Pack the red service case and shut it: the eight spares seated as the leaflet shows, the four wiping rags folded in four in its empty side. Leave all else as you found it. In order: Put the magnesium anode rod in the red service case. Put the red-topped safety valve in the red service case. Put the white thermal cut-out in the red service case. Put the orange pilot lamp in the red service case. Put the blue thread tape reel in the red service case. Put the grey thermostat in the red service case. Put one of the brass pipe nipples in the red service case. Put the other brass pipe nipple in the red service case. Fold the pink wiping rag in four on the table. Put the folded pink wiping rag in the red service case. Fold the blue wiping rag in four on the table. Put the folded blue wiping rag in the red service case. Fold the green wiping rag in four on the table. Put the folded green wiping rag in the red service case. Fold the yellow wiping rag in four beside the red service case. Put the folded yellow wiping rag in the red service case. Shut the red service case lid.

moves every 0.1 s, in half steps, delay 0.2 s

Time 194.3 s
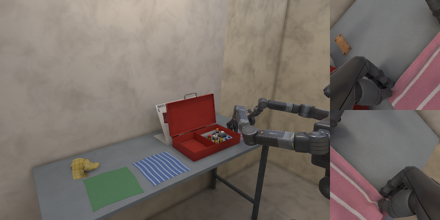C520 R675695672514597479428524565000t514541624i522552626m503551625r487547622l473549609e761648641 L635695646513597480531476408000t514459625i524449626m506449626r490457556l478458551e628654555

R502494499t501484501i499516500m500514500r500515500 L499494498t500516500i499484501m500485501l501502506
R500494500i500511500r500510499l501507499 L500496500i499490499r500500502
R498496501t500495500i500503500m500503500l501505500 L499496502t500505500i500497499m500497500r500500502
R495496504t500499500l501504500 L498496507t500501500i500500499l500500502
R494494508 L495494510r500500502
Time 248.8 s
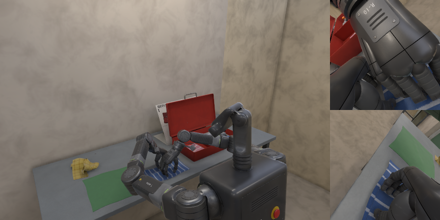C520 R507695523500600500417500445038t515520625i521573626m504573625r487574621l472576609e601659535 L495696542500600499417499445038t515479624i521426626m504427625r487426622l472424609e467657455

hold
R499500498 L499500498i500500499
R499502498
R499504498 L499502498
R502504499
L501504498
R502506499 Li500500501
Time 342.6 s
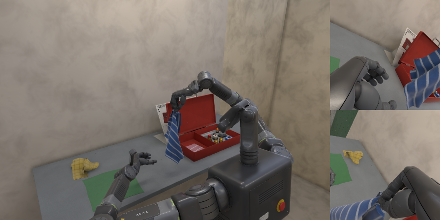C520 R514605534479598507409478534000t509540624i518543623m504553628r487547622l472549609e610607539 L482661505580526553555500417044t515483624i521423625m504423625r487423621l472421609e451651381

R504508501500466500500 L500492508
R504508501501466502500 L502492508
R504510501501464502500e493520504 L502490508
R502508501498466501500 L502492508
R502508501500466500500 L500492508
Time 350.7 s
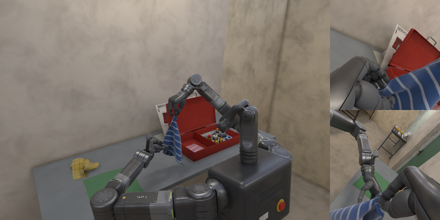C520 R514613534483597486421478443000t509540624i518543623m504553628r487547622l472549609e596621540 L498656529581527553555500416025t515474624i521433625m504435625r487433621l472434609e448649409

Lt500496500i500504500m500506500r500504500l500505500
Lt500496500i500504500m500506500r500504500l500505500
Lt500496500i500504500m500506500r500504500l500505500
Lt500495500i500504500m500505500r500504500l500505500
Lt500495500i500505500r500505500
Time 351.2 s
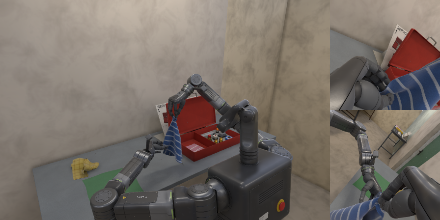C520 R514613534483597486421478443000t509540624i518543623m504553628r487547622l472549609e596621540 L498656529581527553555500416011t515468624i521439625m504444626r487439621l472442609e448649409

Lt500495500i500505500m500504499r500505500l500504500
Lt500495500i500505500m500505500r500505500l500504500
Lt500495500i500505500r500505500
Lt500494500i500505500r500505500
Lt500492499i500506499r500505500
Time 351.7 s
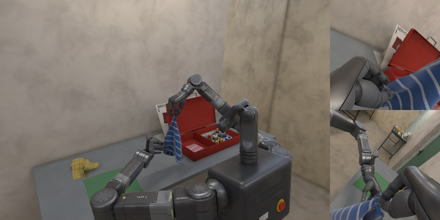C520 R514613534483597486421478443000t509540624i518543623m504553628r487547622l472549609e596621540 L498656529581527553555500416000t515461625i521446625m504451626r487446621l472449609e448649409

Lt500494499i499503499m501503498
Lt500487495i499508497m501505497
Lt501478491i498512495m501507496
Lt502473488i499514494m501508495
Lm501507496
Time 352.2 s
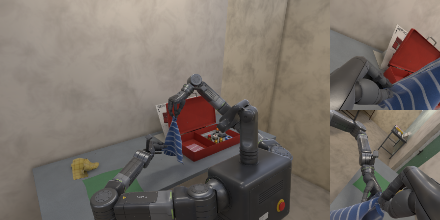C520 R514613534483597486421478443000t509540624i518543623m504553628r487547622l472549609e596621540 L498656529581527553555500416000t515461626i521448626m504451627r487452622l472451609e448649409

hold
Li496511495
Lt502474489
hold
hold
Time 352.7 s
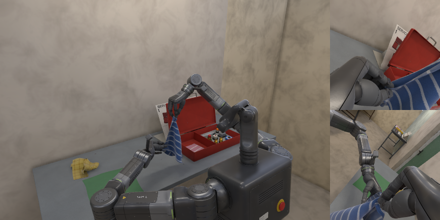C520 R514613534483597486421478443000t509540624i518543623m504553628r487547622l472549609e596621540 L498656529581527553555500416000t515460625i524450626m504452626r487453622l472451609e448649409

L504498499i500514494
hold
hold
Lt503475490
hold
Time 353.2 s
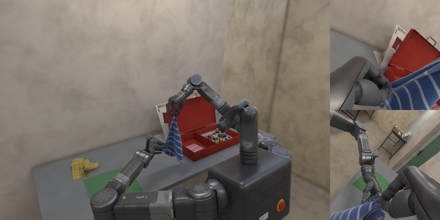C520 R514613534483597486421478443000t509540624i518543623m504553628r487547622l472549609e596621540 L498656529581527553555500416000t514459625i520448626m504452626r487453622l472451609e448649409

hold
hold
hold
hold
hold
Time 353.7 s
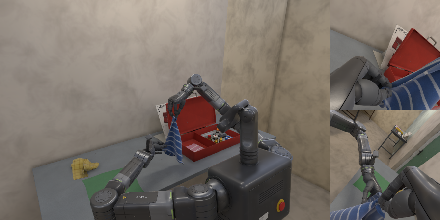C520 R514613534483597486421478443000t509540624i518543623m504553628r487547622l472549609e596621540 L498656529581527553555500416000t514459625i520447626m504451626r487453622l472451609e448649409

hold
hold
hold
hold
hold
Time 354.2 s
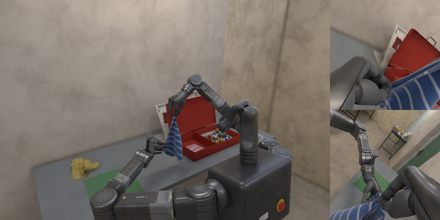C520 R514613534483597486421478443000t509540624i518543623m504553628r487547622l472549609e596621540 L498656529581527553555500416000t514459625i520447626m504451626r487453622l472451609e448649409

hold
R504498499 Le498490501
R506500498500508500500 L498492492497500505500
R510504497499516498500e528502509 L494486485495500512500
R515508494499524498500e539506514 L489478478493502519500
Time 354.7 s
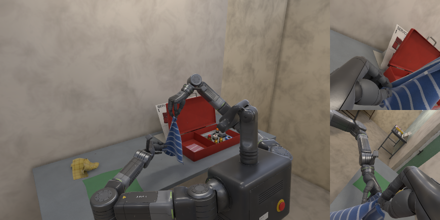C520 R514613534483597486421478443000t509540624i518543623m504553628r487547622l472549609e596621540 L498656529581527553555500416000t514459625i520447626m504451626r487453622l472451609e448648409

R517510493499528498500 L488476472490502524500
R517514493499532498500 L485474471489504526500
R515514494499532498500 L487474470489504526500
R515514494500532500500 L487472470491504526500
R517512493498532499500 L487472470491502526500
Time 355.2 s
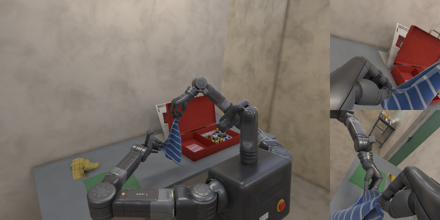C520 R517616533482598489411479460000t509540624i518543623m504553628r487547622l472549609e605622543 L495652524576542550553503416000t514459625i520447626m504451626r487453622l472451609e448639405

R518512491498532499500 L491472469491502526500
R518512489495532497500 L494470471489502526500
R519512486494532495500 L499468469488504524500
R521512486493532496500 L502466470486504525500
R521510486493530496500 L506468469486504525500
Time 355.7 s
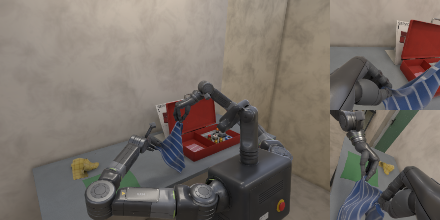C520 R520620532481598493403480486000t509540624i518543623m504553628r487547622l472549609e614624545 L491647516565562544550507414000t514459625i520447626m504451626r487453622l472451609e448633400

R521510486493530496500e527486498 L508466469486502525500
R520512484492530494500 L511466468486502525500
R522512483493532496500 L512466469486502525500
R522510481493532496500 L514468469486504525500e508460506
R524510481493532496500 L516472468488504522500
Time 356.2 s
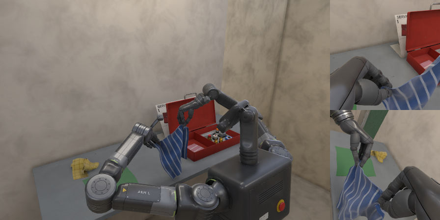C520 R525624528483598491403485517000t509540624i518543623m504553628r487547622l472549609e621622545 L491639508550580533546508412000t514459625i520447626m504451626r487453622l472451609e449626400

R526508476493532496500 L521474465487502520500
R527508471493530496500 L523480464489500518500
R526506467494530495500 L525482464488500516500
R527506465494532495500 L527484463490500515500
R529506462495532497500 L528486461490500515500
